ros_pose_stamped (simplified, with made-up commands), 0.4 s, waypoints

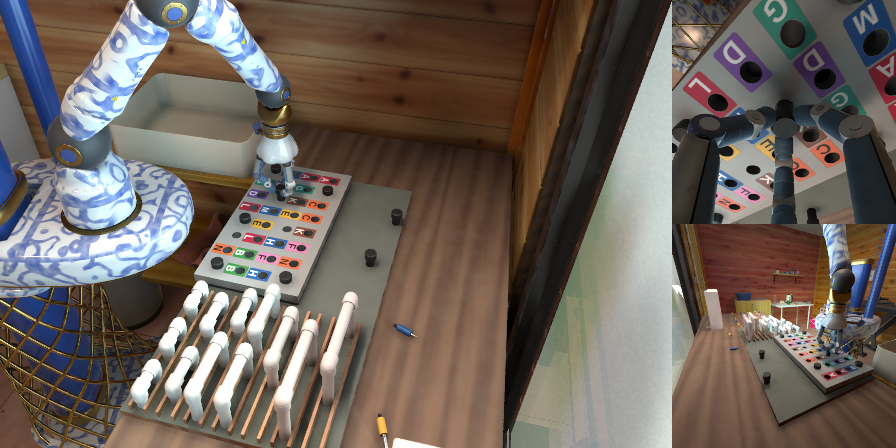R 410 163 76, 0 0 -100, 100 8 0, 18, tips 0 -16 145, 15 9 145, -16 9 145. Base. Camera 540 -947 920, 0 76 -65, 100 0 1
pose: {position: {x: 0.4101, y: 0.1635, z: 0.0760}, orientation: {x: 0.678, y: 0.735, z: -0.001, w: 0.001}}
gripper: {position: 0.0184}
thumb: {thumb_x: 0.0000, thumb_y: -0.0160, thumb_z: 0.1448}
index: {index_x: 0.0154, index_y: 0.0088, index_z: 0.1455}
middle: {middle_x: -0.0155, middle_y: 0.0088, middle_z: 0.1451}
base: {forward: 0.0000, left: 0.0000, turn_left: 0.000}

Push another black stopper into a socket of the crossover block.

pose: {position: {x: 0.4100, y: 0.1645, z: 0.0511}, orientation: {x: 0.678, y: 0.735, z: -0.001, w: 0.001}}
gripper: {position: 0.0227}
thumb: {thumb_x: 0.0000, thumb_y: 0.0123, thumb_z: 0.1260}
index: {index_x: -0.0203, index_y: -0.0118, index_z: 0.1145}
middle: {middle_x: 0.0196, middle_y: -0.0112, middle_z: 0.1151}
base: {forward: -0.0001, left: -0.0001, turn_left: 0.000}
